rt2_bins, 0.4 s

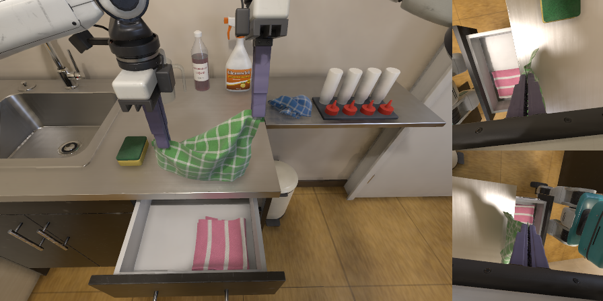R 480 -60 1142, -35 0 -94, -94 0 35, 3. L 475 134 1067, 0 0 -100, 100 0 0, 3. Base. Head 0 46. Camera 151 0 1371, 70 0 -72, 0 -100 0

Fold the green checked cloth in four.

0 128 128 128 128 128 128 249 128 128 128 128 128 128 248 128 128 128 128 128
